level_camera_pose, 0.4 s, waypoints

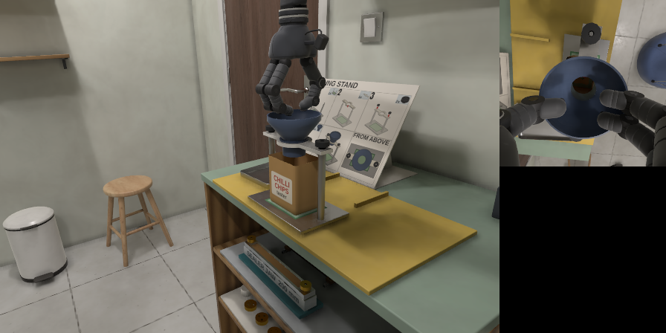R 91 140 735, 0 100 0, -82 0 -57, 39, tips 0 -32 158, 15 29 161, -15 30 160. Base. Camera 386, -2 34 94, 100 5 0
R523535434500600500418500443039t500500500i500500500m500500500 B500500500

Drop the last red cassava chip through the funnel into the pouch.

R525530446499600501418500442039t500501501
